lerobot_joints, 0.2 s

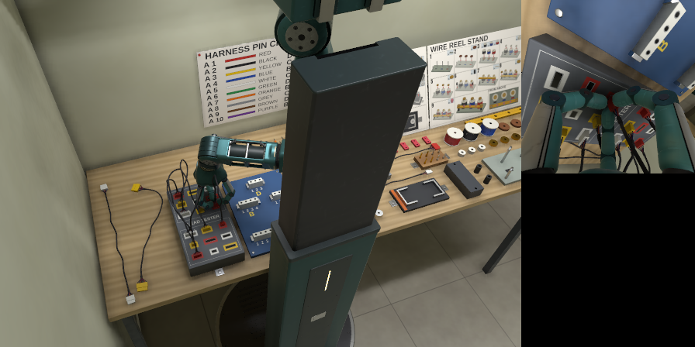R joints -58 -14 101 -23 -73 -117, 203 178 833, -23 1 -97, -97 1 23, 12, tips 0 -11 137, 14 8 138, -14 8 138. Torso joints 830. Base. Camera -630 386 1924, 61 -26 -75, -38 -93 2
{"j1.pos": -58.5, "j2.pos": -14.3, "j3.pos": 100.7, "j4.pos": -23.4, "j5.pos": -73.2, "j6.pos": -116.7, "grip.pos": 8, "thumb_x.pos": 0.0, "thumb_y.pos": -10.8, "thumb_z.pos": 136.6, "index_x.pos": 13.6, "index_y.pos": 7.8, "index_z.pos": 138.2, "middle_x.pos": -14.2, "middle_y.pos": 8.2, "middle_z.pos": 138.1, "t1.pos": 829.6, "forward.pos": 0.0, "left.pos": 0.0, "turn_left.pos": 0.0}

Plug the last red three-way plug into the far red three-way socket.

{"j1.pos": -58.4, "j2.pos": -14.0, "j3.pos": 99.8, "j4.pos": -23.6, "j5.pos": -72.7, "j6.pos": -116.5, "grip.pos": 6, "thumb_x.pos": 0.0, "thumb_y.pos": -10.6, "thumb_z.pos": 136.1, "index_x.pos": -12.4, "index_y.pos": -7.1, "index_z.pos": 110.6, "middle_x.pos": 12.0, "middle_y.pos": -6.9, "middle_z.pos": 111.1, "t1.pos": 829.3, "forward.pos": 0.0, "left.pos": 0.0, "turn_left.pos": 0.0}
